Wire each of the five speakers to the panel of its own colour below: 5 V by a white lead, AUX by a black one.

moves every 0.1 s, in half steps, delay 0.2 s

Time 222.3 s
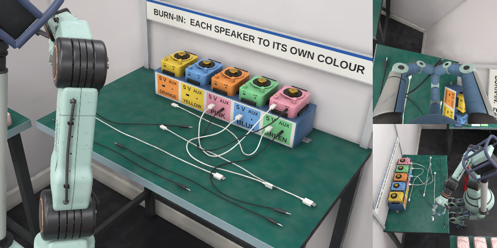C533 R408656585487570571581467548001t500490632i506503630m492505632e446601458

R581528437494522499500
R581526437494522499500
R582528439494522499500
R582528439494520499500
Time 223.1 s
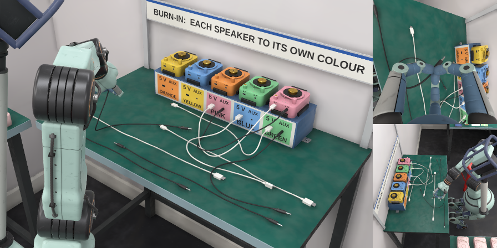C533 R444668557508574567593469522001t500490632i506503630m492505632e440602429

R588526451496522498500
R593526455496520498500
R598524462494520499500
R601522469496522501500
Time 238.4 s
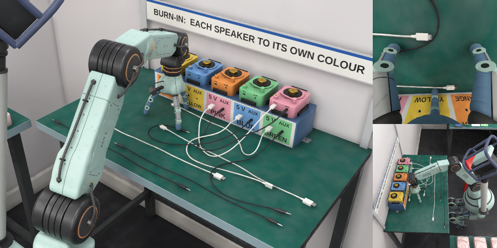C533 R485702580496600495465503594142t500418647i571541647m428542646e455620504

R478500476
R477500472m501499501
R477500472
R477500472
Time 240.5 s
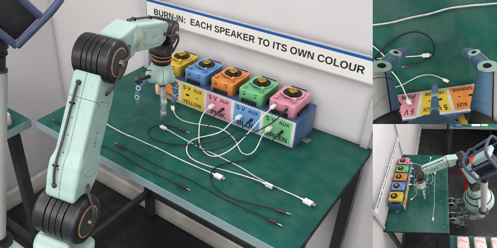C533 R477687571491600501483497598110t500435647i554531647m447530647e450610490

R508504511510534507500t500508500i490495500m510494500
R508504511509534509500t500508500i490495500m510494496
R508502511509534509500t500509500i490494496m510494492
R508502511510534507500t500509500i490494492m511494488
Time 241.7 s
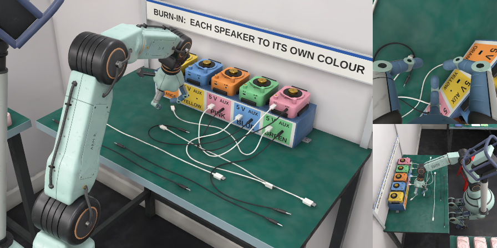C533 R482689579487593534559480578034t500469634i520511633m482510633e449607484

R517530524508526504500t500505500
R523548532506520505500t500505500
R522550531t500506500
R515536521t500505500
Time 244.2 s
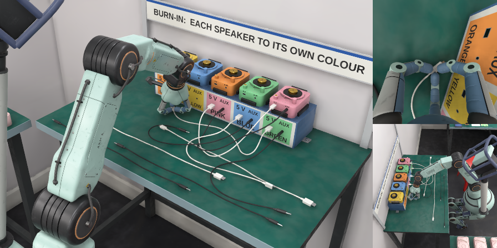C533 R487706593492590543577478560009t500488632i511506633m490506632e455614496

Rt500505497i493496495m506496495
Rt500503499i496498498m504497498
Ri499499500m502498499
Ri499499500m503497498
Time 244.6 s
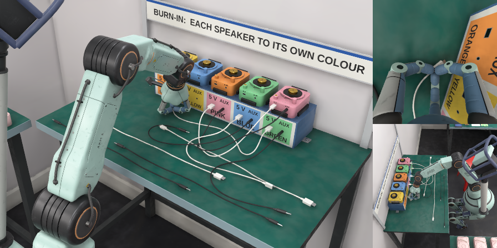C533 R487706594492590543577478560002t500490631i506503629m492505631e455614496

Rt500503499
Ri498499500m504497498
R500502500
hold
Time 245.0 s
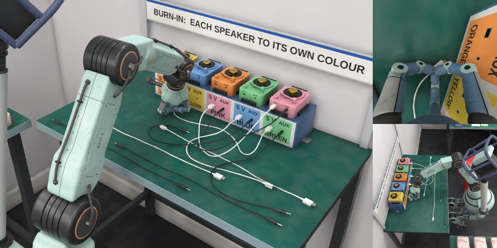C533 R487706593492590543577478560002t500490632i506503630m492505632e455614496

Rt500503498i498499499m505497497
Rt500504498i497499499
hold
R500496500
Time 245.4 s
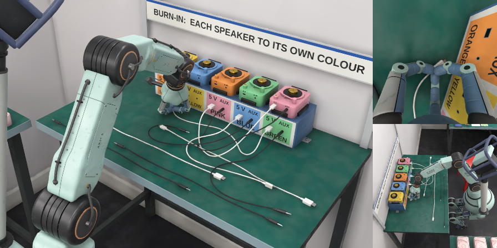C533 R487706593492590543577478560001t500490632i506503630m492505632e455614496

R500490500i497498498m505496496
R502478499t500504497m506496496
R500466497t500503498i497498499m505496497
R501464494
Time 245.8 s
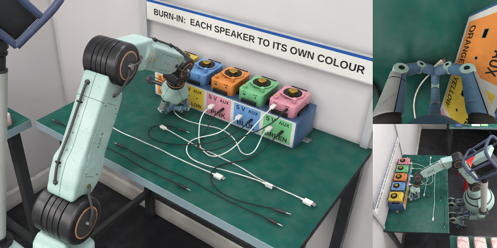C533 R487703593492590543577478560001t500491632i506503630m492505632e455614495

R501470494t500504498
R500482497
hold
R500498500
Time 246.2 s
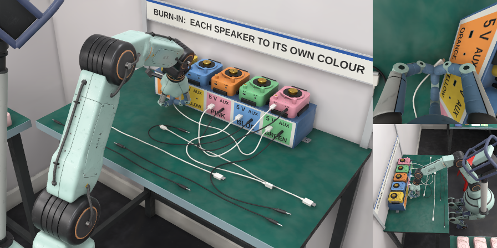C533 R487697592492590543577478560001t500491633i506503631m492505633e453612492

hold
R500498497
R500486490
R501468477
R502448462500502500500
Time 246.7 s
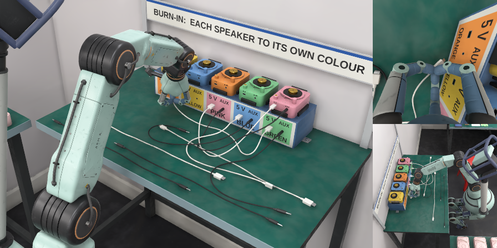C533 R487697592492590543577478560001t500491633i506503631m492505633e453611491

R508434450500504500500
R522432442498510501500
R540438439498518501500t500505497i496498498m506496496
R556456445500528500500i496498497m507495495
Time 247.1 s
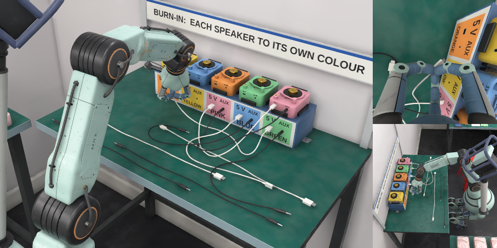C533 R489684583494590544579477558001t500491633i506503631m492505633e449606482

R567474452500534500500t500506496i495497496m508495494
R573484457499536498500i495497497m507495494
R572488460500534497500t500505497i496498498m506496496
R568488458504534495500m507496495
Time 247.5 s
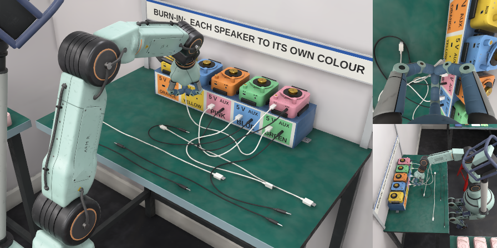C533 R502676571503590544589478539000t500491633i506503631m492505633e446604476

R569488455505534494500m506496496
R566486455507534493500m507495494
R566486455509534491500t500506496i495497496m508495494
R563486455507532490500i494496496
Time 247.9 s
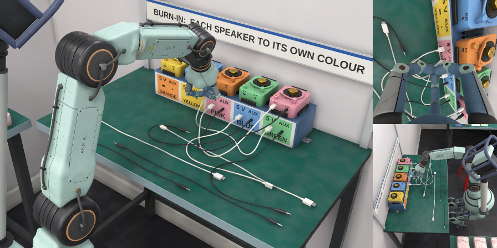C533 R518673561517588545596474514000t500491633i505503631m492505633e445603473

R562490460507530490500i495497497m507495494
R552512487505522494500i494497496m508495494
R540530515502510496500
R531528527i495497496
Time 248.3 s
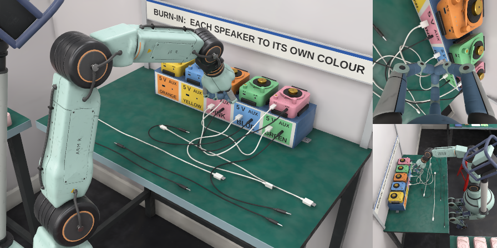C533 R532670553533583545594468491000t500491633i505503631m492505633e445603472

R520514525t500505497i496498497m506496495
R510506515
hold
hold
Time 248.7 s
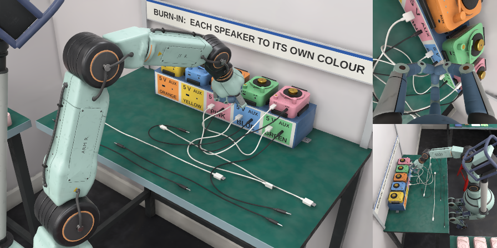C533 R538675558535583544594467488000t500491633i505503631m492505633e450605477

hold
R498500501498498497500
R498500501495496494500
R500500500495494489500
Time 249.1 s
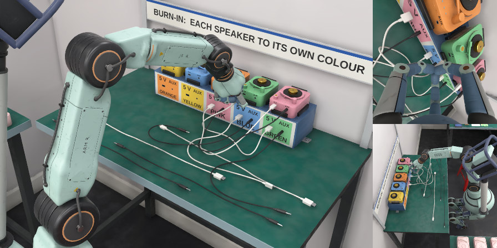C533 R538676558535583544594466489000t500492633i505503631m492505634e450605477

R500500500495494489500
R498500501494494492500
R498500501494494492500
R498500501493494490500
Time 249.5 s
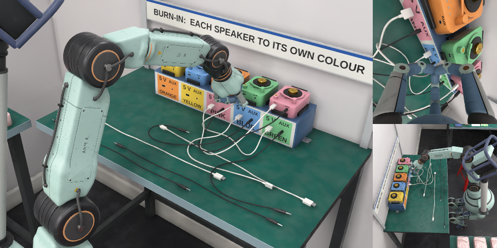C533 R538676558539582542591460494000t500492633i505503631m492505634e449605476

R498500501493494490500
R503500505495494494500
R507500510
hold
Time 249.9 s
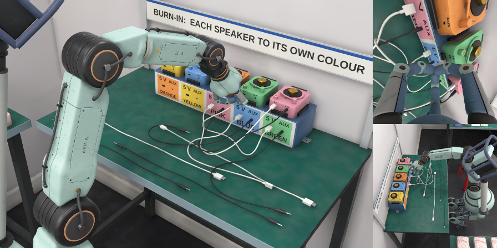C533 R538676558543581540588453500000t500492633i505503631m492505634e448604476

R502502503
hold
hold
R502500503498500497500
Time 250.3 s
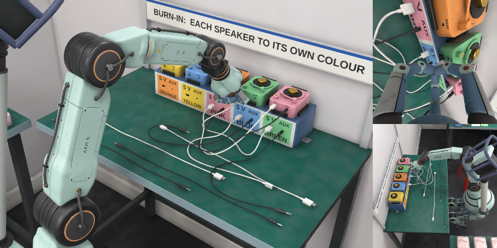C533 R539676559542581540588453501000t500492633i505503631m492505634e449605477

R505500506497498492500
R506500508
R505500506
R503500505
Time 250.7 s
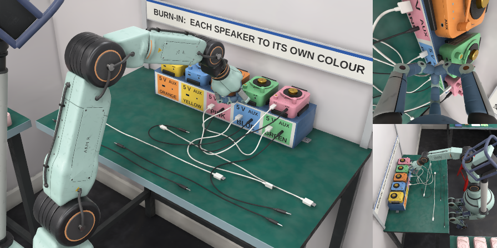C533 R540676560545580540587450503000t500492633i505503631m492505634e450605478

R502500503500502500500
R502500503500506500500
R501500504500512500500
R499500506500514500500
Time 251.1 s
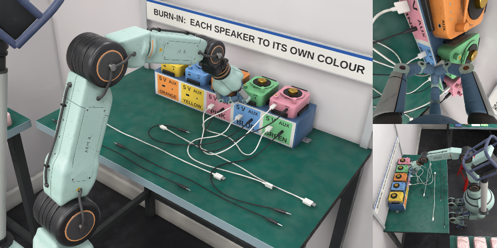C533 R540676561546580539587450501000t500492633i505503631m492505634e450606478

R499500506500514500500t500505496i495497497m507495494
R499500506500510500500t500506496i495497496m508495494
R499500506500508500500i494496496
Rm509494494
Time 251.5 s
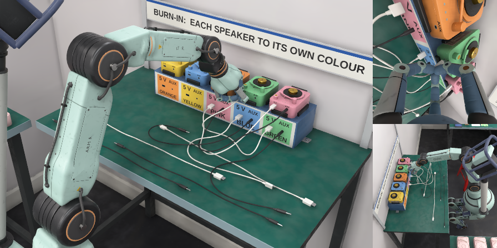C533 R540676562549580534587450493000t500491633i505503631m492505633e450606479

hold
hold
Rt500510493i490494492m513492489
R502502503t500514489i485491486m518489483
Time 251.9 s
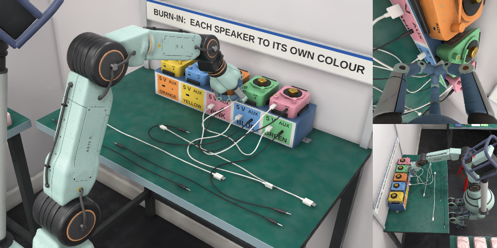C533 R540676562550580533586450491000t500491633i505503632m492505634e450606479

R505502506
R507502510t500515489
R508502511i485491486m519489483
R508502511
R509500513
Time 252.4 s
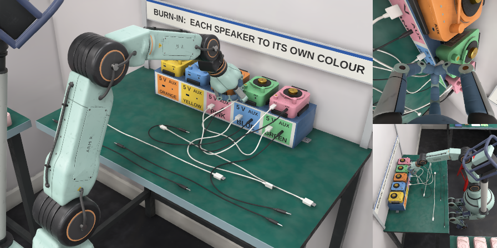C533 R540676563550580533586450491000t500491633i505503631m492505634e451606480

R512502516
R512502516
hold
hold
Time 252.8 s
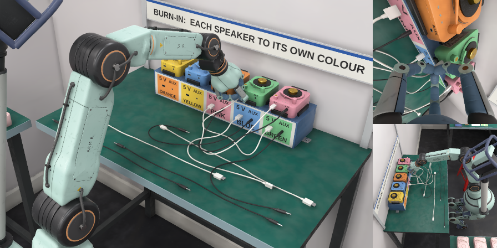C533 R541675563549581533586451491000t500491633i505503631m492504634e452607481

R506502508t500514490i487492488m518491485
R501502502t500511492i489494491m515492488
R498502497t500510493i491495493m513493490
R495500494t500508494i493496494m511494491
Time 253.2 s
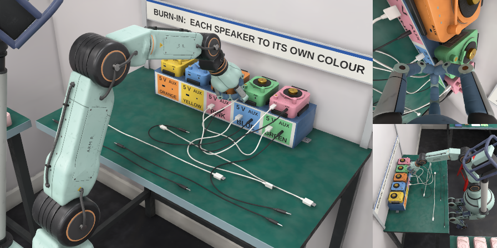C533 R541675563550580533586450491000t500491633i505503631m492504634e451606480

Rt500507496i495497496m509495494
Rt500505497i496498497m507496495
hold
Rt500505496
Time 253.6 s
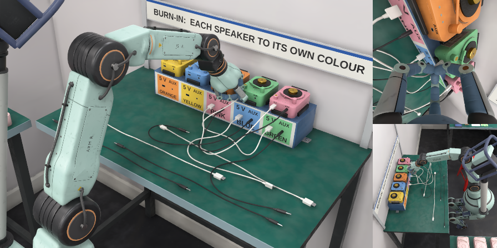C533 R540675563550580533586450491000t500492634i505503632m492505634e451606480

hold
R497500495t500503497i498498498m505496496
R494498492t500499498i503501499m500499497
R492490489t500493499i508504501m494503499
R488480484t500495500i506503501m495502500
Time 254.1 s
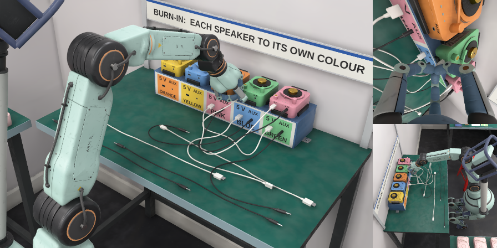C533 R540675562550580533586450491000t500492633i506503632m493504633e450606479

R479466471497502502500t500493500i507504501m493504500
R475460459495506506500t500496500m496502500
R486476443499518508500i503502500m497502500
R505502435503528510500
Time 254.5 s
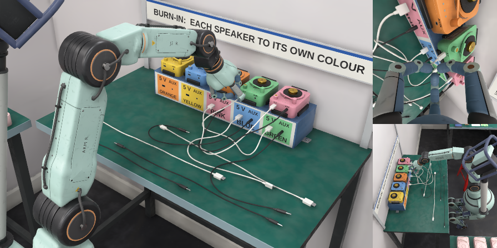C533 R535669555549582531587452490015t500484632i513507632m486508632e445603474

R517516434505534511500
R519520434508534511500
R519520434508534511500
R519518434507536510500
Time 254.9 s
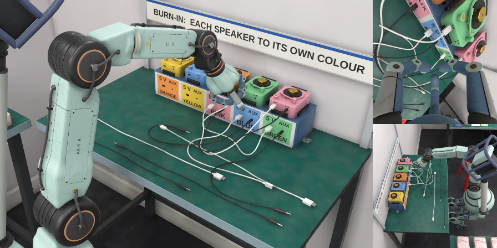C533 R538671541548584523586460468018t500483632i515508633m485509633e442602470

R518520436505536511500
R519520434505536511500
R519520434506536508500
R518520433505536506500
